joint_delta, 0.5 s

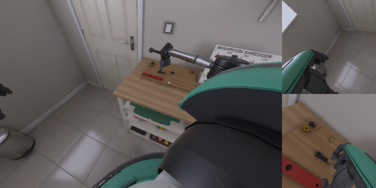R joints 55 70 -58 71 -133 65 -114, 518 -607 93, 0 1 -100, 51 -86 -1, 32, tips 16 14 112, 16 79 110, 6 44 74, -10 40 66, -21 39 59. L joints 53 41 -30 118 45 -105 42, 486 189 279, 0 0 -100, -100 0 0, 96, tips 15 12 123, 21 -106 124, 4 -106 125, -13 -107 122, -28 -104 102. Torso joints 351. Base. Head -37 46. Camera 79 -49 527, 53 -42 -74, -60 -80 2

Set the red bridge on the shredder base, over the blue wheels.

R501385474432427499573497t499502497i501499498m500500498r500500497l500500499 L500500500501500499501500 B500500500 E500499
